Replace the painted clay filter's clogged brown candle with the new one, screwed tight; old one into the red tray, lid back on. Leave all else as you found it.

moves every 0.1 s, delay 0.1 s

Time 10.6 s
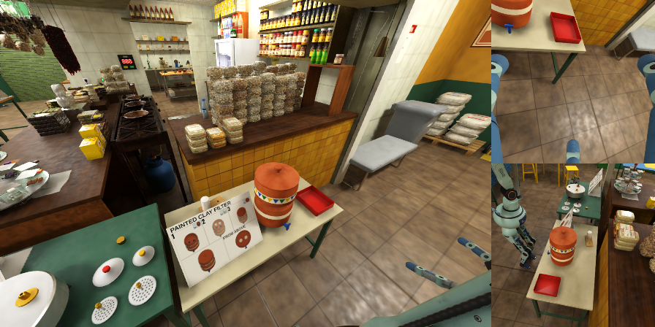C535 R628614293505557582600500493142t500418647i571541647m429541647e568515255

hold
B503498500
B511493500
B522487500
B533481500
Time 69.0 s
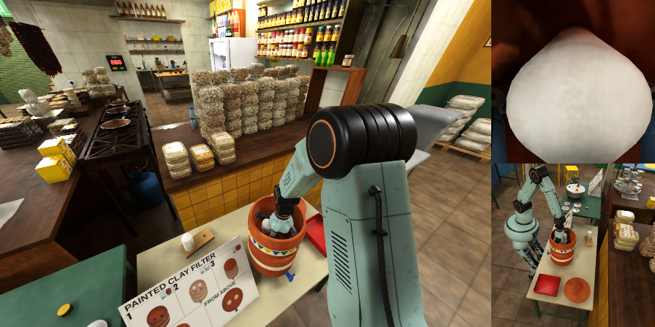C535 R536665346500600500569500573068t500461647i537521646m461522647e540529301

Rt500525490i469484486m536479483
R500498500t500526490i473491489m539474480
R500494500i477498493m539472480
R500488501t500521492i477500493m536472482
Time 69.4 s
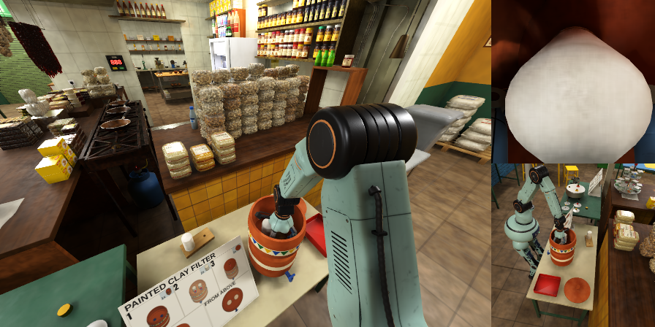C535 R536665346500600500569500573051t500470644i525507642m464524647e540529301

R501483501i476501492m535471482
R501478501i476501491m535470481
R500473501i476502491m535470481
R500471501
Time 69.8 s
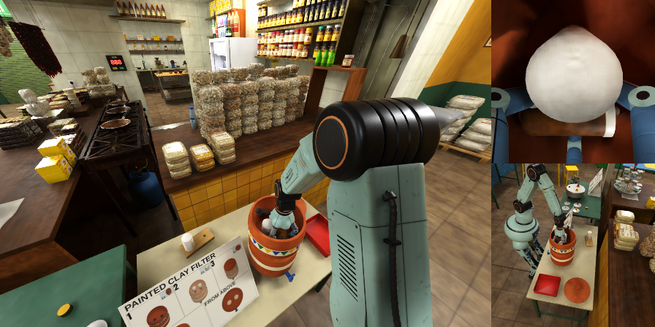C535 R536658346500600500569500573051t500471644i524509643m462524647e541526295

R500470501
R500468501i478490489m542477482
R501465501
R501464501
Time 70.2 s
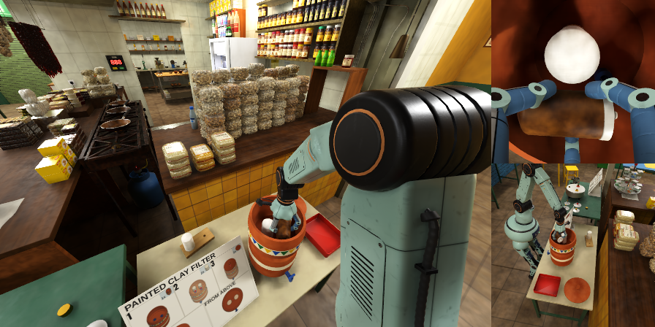C535 R536644347500600500569500573050t500471644i522510643m459522647e542521286

R500465501
R500472500i477497490m538473482
R500481500i476499490m537472482
R500490501
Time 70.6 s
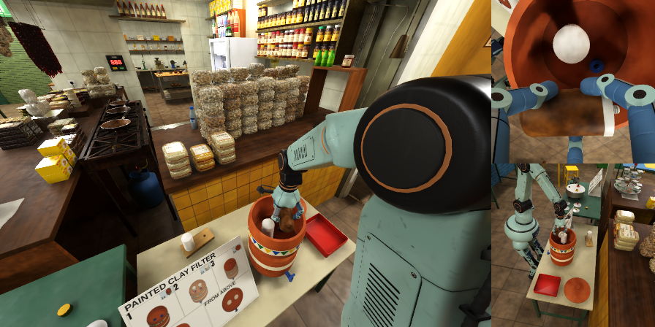C535 R537630347500600500569500573047t500473644i523504642m463525647e543517277

hold
Ri476500490m537472482
hold
hold
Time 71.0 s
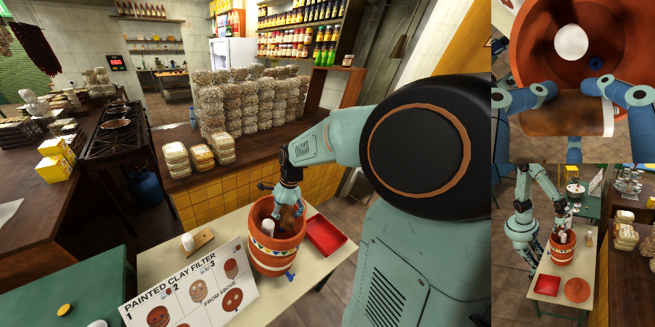C535 R537627347500600500569500573047t500473644i522505642m462524647e543517275

R506499501i476501489m537471481
R514497503500501500500
R525495507500503500500
R535494510500503499500i477501490
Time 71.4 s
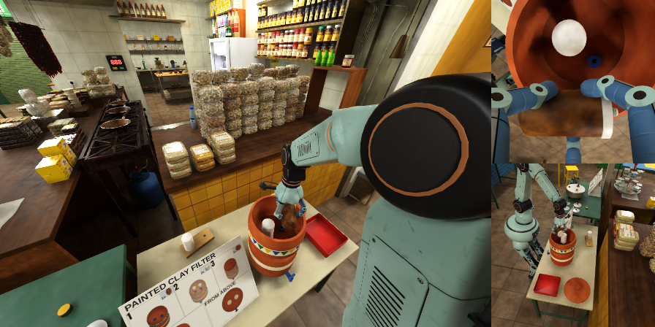C535 R540627348500600500569500572047t500473644i521506642m461523647e544517276

R545496513500503499500
R549500514500503500500
R552506515500503500500
R550512515i478501491m540474481
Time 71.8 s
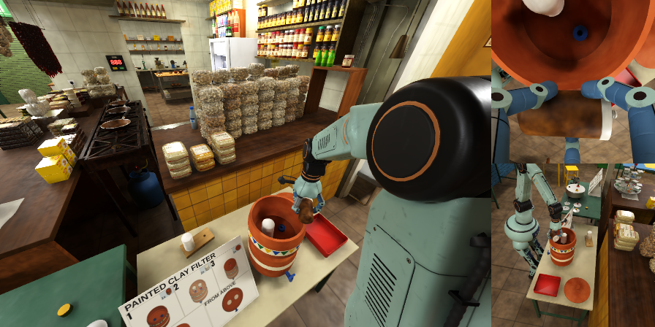C535 R558625353499600500572500569047t500473644i520507642m459522647e548518280

R547521516500499499500
R542528517500498499500
R536535517500497499500
R531540516500495499500
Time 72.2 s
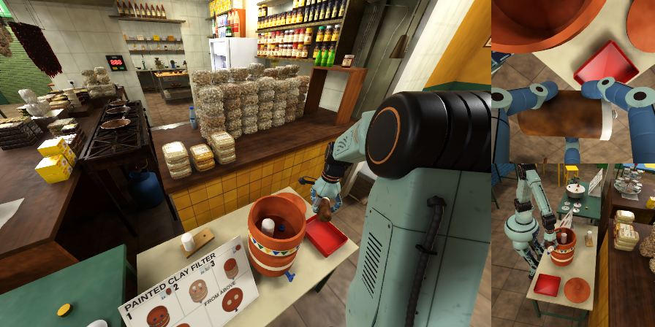C535 R579634360499600500572501569047t500473644i520507642m459522647e556524292

R528545516500494499500
R525548516501493499500
R522549515501493499500i478502491
R521549515501493499500
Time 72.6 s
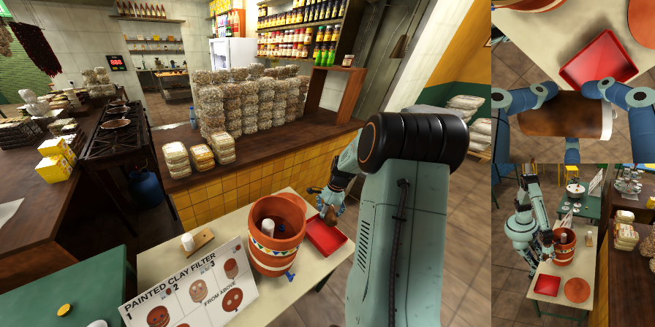C535 R592653367500600499566501575047t500473644i520507642m459522647e565535307

R520549515501492500500
R518549515500492500500
R518551515500492499500
R518549514501492499500
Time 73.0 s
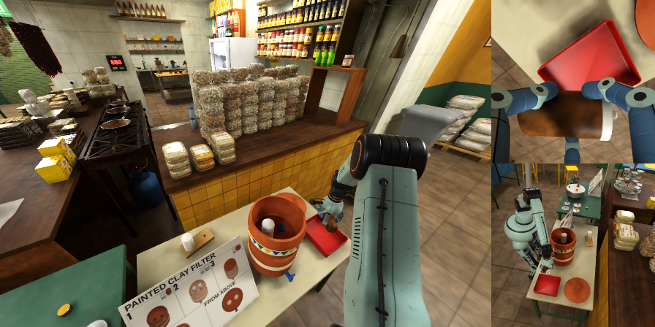C535 R601675373499600499557501582047t500473644i520508642m459522647e574551320

R516545513501493500500
R513537511501494500500
R509527508501496499500
R506517505501497499500
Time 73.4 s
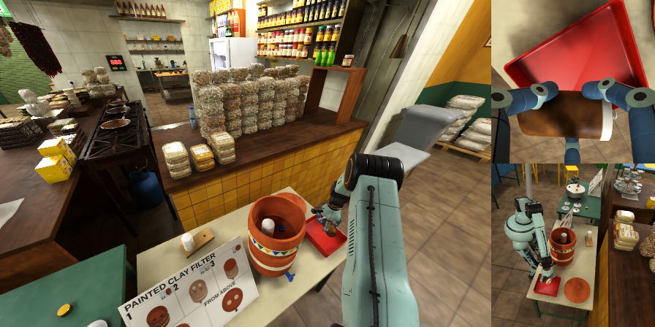C535 R609694379500600499548501588047t500473644i520508642m459522647e581568328

R502508503
R500502501500500500500
hold
Rt500517493i478502492m541475481
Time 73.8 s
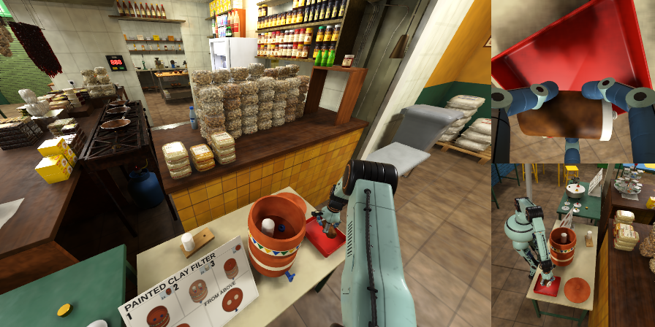C535 R610699380500600500546500589047t500473644i520508642m459522647e582573330

R501500500
R502506499
R504514499
R505521499
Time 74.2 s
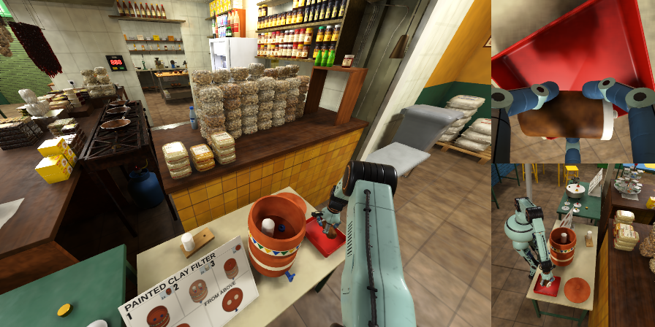C535 R611701380500600500546500589047t500474644i520508643m459523647e583574330

R504525499
R502523500
R500519500
R500513500
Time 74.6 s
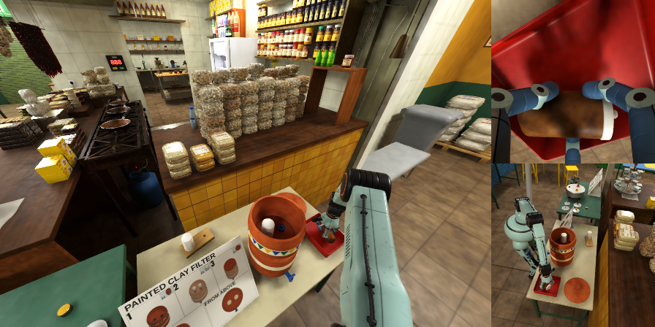C535 R612712380500600500546500589047t500474644i520508643m459523647e585582332

R500508500t500512495i484497493m533480488
R500504500t500504498i494500498m512493498
Rt500499500i501501500m499500500
Rt500497500i502502500m497501500
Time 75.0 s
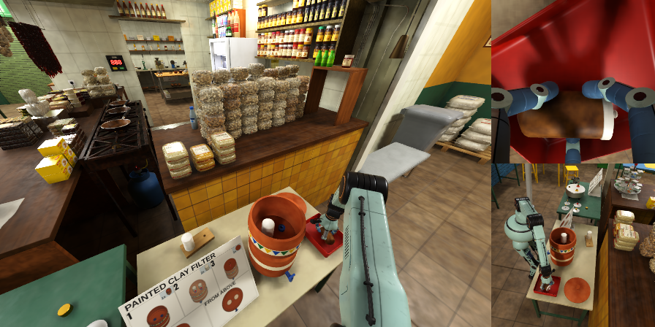C535 R612715380500600500546500589049t500473644i521508643m458524647e585585333

Rt500495500i504503500m496502500
Rt500478502i522515503m488507500
Rt500473502i527520503m488507500
Rt500482502i519514503m495504500
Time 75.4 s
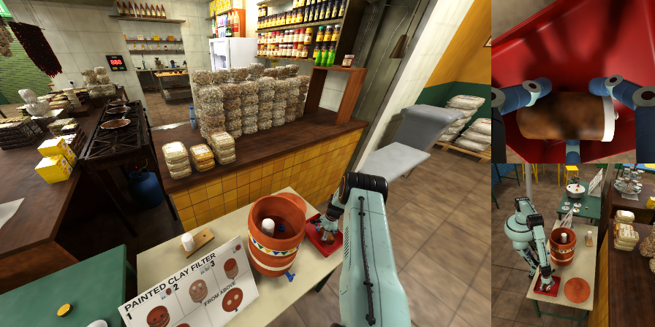C535 R612715380500600500546500589073t500460645i532516645m450528647e585586333

Rt500495501i507506501m503499500
Rm508496500
Rm509495499
hold
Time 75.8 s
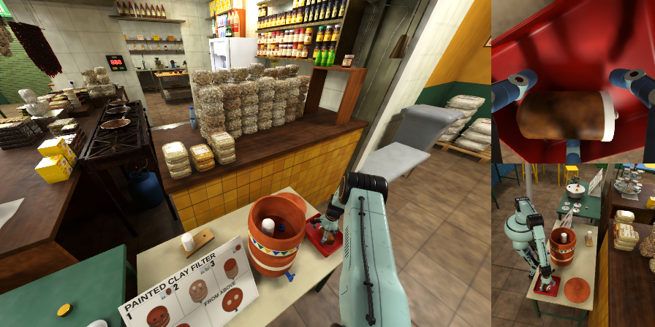C535 R612715380500600500546500589090t500449647i545526646m451528647e585586333

Rm503498500
R501500500
hold
R501500500
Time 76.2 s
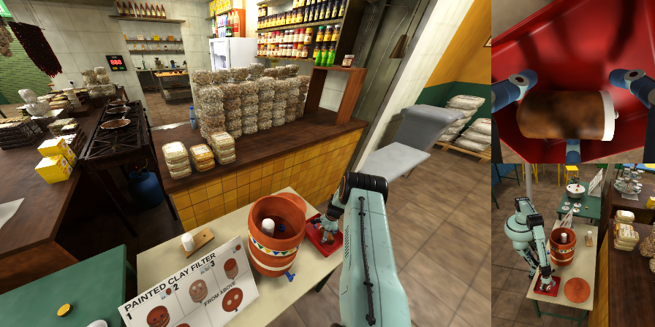C535 R613715380500600500546500589087t500449647i545526647m455526647e585586333

hold
R501500500
R501500500
R501500500
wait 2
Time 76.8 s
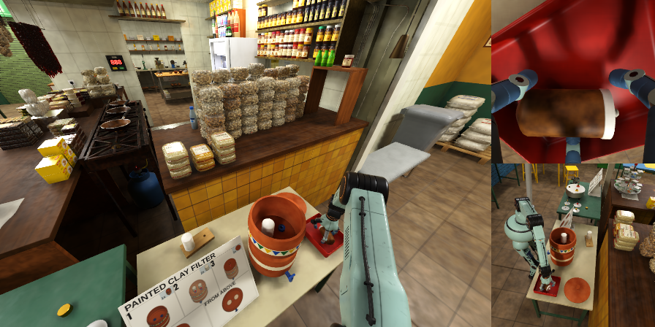C535 R613715380500600500546500589086t500449647i545526647m456526647e586586333

R500495500
R500489500
R500480500500501500500
R500473500
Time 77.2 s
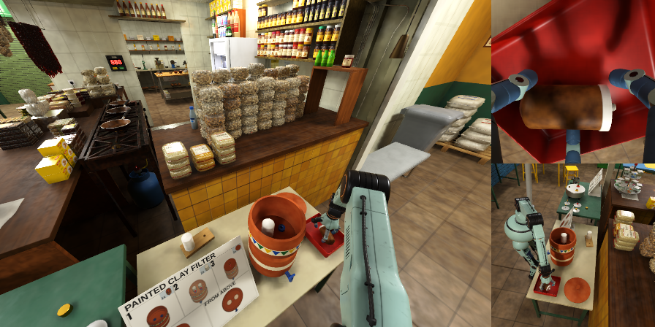C535 R613712380500600500546500589086t500449647i545526647m456526647e585584332

R498464501502500499500
R496456502504500498500t500506500i495497500m505497500
R494449502507501496500t500502500i497498500m503498500
R491446503509499493500t500512499i485491498m515491498
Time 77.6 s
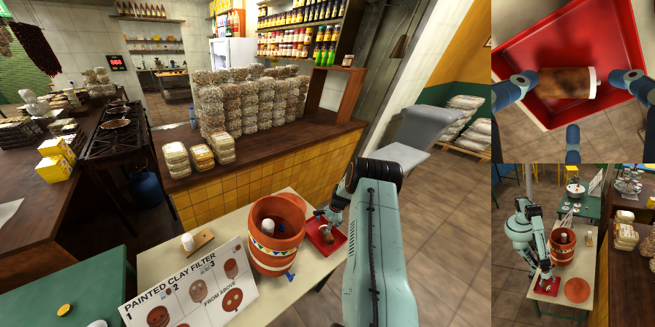C535 R612694381503600505547494588082t500452647i543524647m458524647e583570328

R488442504510492491500t500505500i496498500m504498500
R485442504511486489500t500505500i496498500m504498500
R482442504512482488500t500507499i492496499m508496499
R479443504512479488500t500515497i481489495m519489495
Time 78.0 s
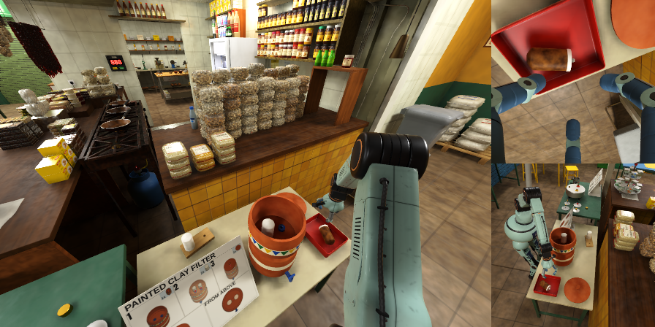C535 R607669383516596523531473591066t500459646i536520646m464520647e572548318

R475446504511476487500t500500501i501500500m499500500
R472450503510475487500t500495501
R468454503510475487500i511506503
R465460502510475486500m495503501
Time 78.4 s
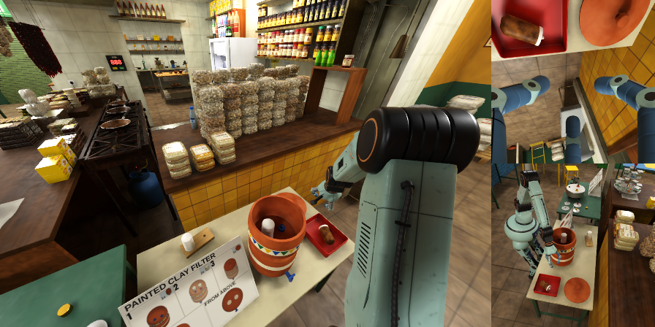C535 R595645385521586546490455589059t500462646i532518646m468518646e561530302

R460465501509474486500
R455469500507474486500t500499500
R450474499506474486500
R446478499504474486500
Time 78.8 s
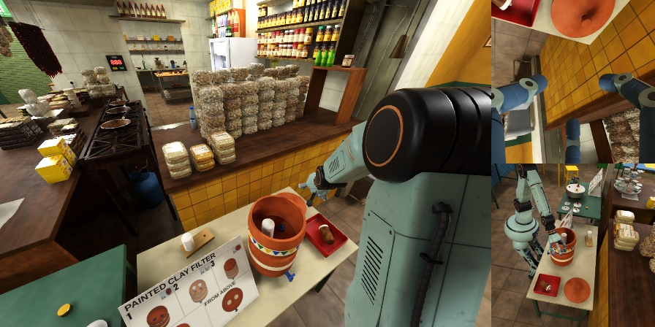C535 R577629385517575564447452570064t500460646i535520647m465520647e552521288

R443482499502474486500
R441485498500473486500
R440489498500472486500
R438493497500471486500
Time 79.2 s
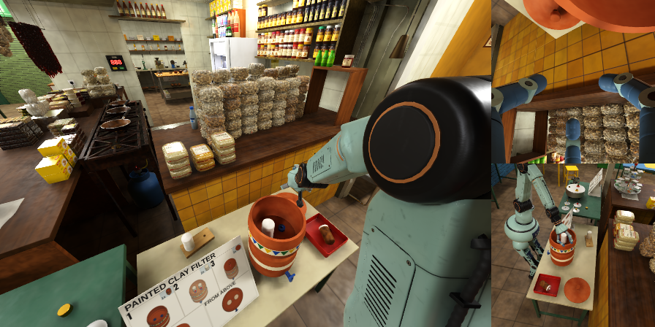C535 R552621385505571571415466540065t500459646i535520647m465520647e546518279

R438497496500472487500
R438500496500472487500
R439504495499472486500
R439508494499472486500
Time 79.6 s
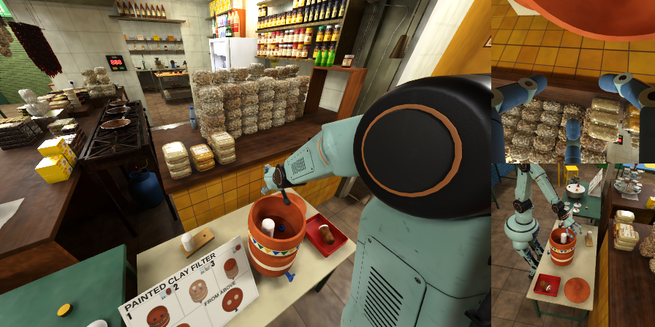C535 R526620383490571570401485501065t500459646i535520647m465520647e542517276

R440513493498472486500
R441517492496473486500
R443521491495473486500
R446523490495473486500
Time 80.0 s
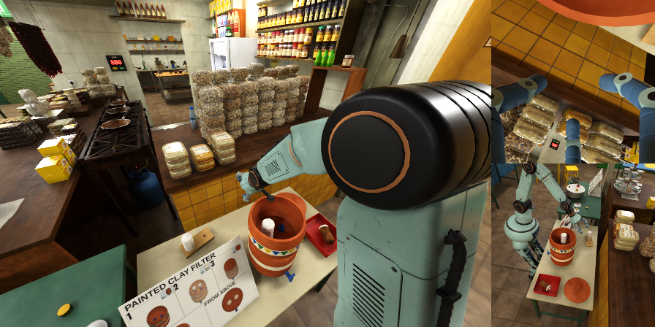C535 R501626380479578560408506460065t500459646i535520647m465520647e537519281

R449525489494473486500
R450527489493473486500
R451530489493472487500
R453532490493472487500
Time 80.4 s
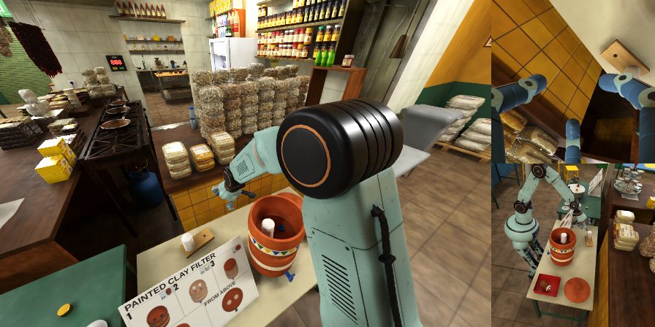C535 R478637376476588542435518426065t500459646i535520647m465520647e527525291

R455532490493473487500
R455533489493473488500
R454535488493472488500
R454537488493472488500
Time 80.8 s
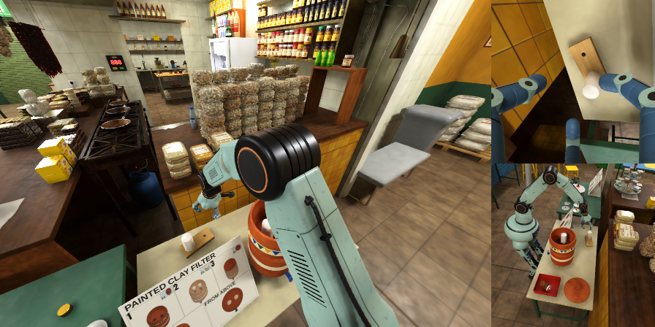C535 R458652370481596523476518405065t500459646i535520647m465520647e513537301

R454537489493473488500
R455537489493474489500
R459534489494479491500
R465529491495485493500
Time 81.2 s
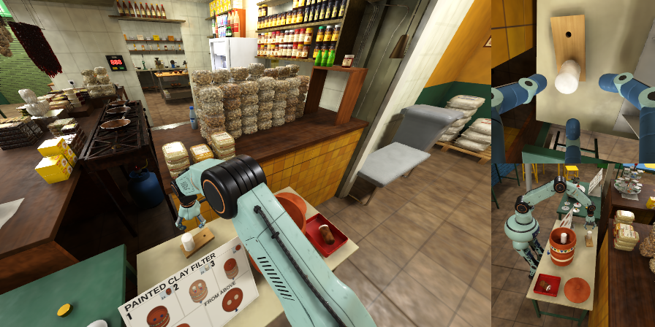C535 R438668365493600506518507402065t500459646i535520647m465520647e496557309

R475521493496492495500
R484513496497496497500
R493505499
hold
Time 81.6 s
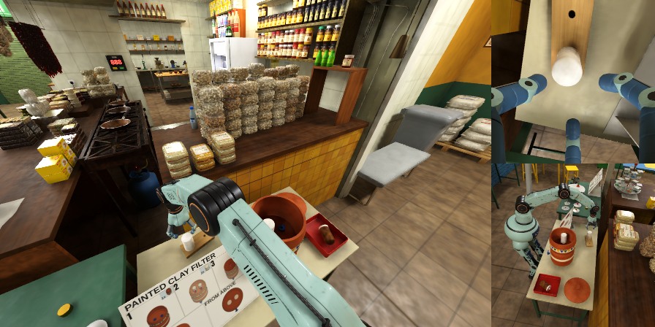C535 R428676362500600500530500405065t500459646i535520647m465520647e486574311

R500500500
hold
R500502500i499500500m501500500
R499510501t500505500i493496499m506497499
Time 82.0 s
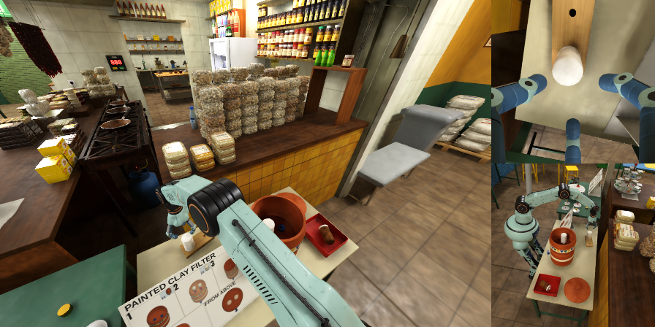C535 R428676362500600500530500404065t500459646i535520647m465520647e485575311

R498521502t500503500i498499500m502499500
R497529502t500506499i492495498m508495498
R497533502t500500501i501501500m499500500
R499527501t500499500
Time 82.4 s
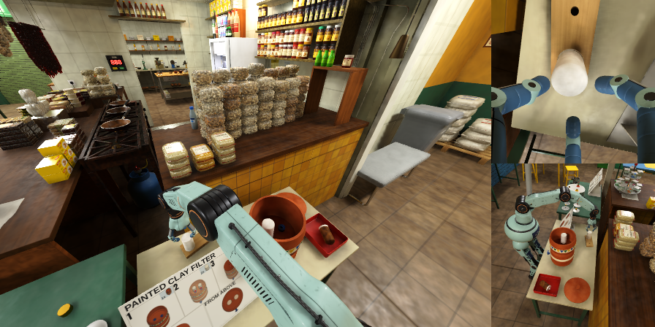C535 R427687363500600500530500404053t500464646i529517646m470517646e484581312

R500521500t500504501i497499501m502499501
R500513500t500505500i496498501
R500508500t500505500
R500505500t500499500i495497500m504498500
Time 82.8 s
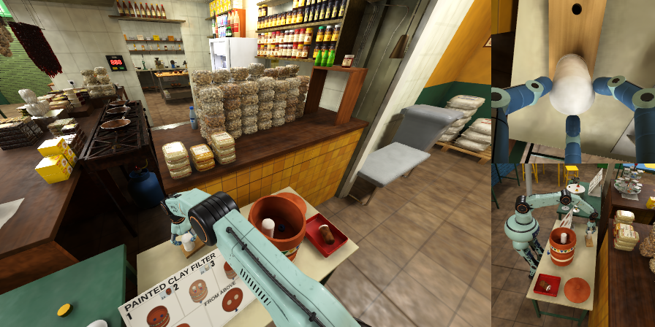C535 R427694363500600500529500404050t500466647i528516647m472516647e482588313

R500504500i500500499m504498500
Rm504498500
Rt500507498i493496497m506497498
Rt500518495i479488492m518490492
Rt500527489i468482483m528484483
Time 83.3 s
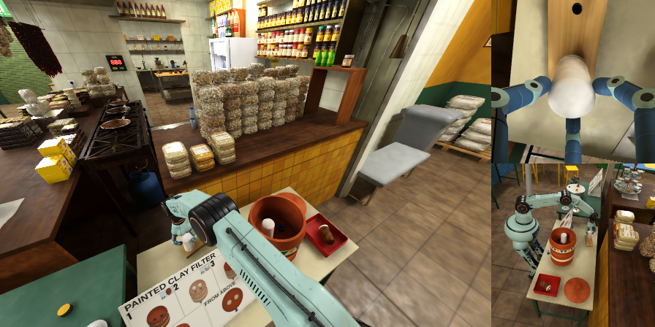C535 R427696363500600500529500404048t500465647i528516646m475515647e482589313

Rt500528488i466480481m531482481
Ri468480481m531482481
R500499500
R500496500
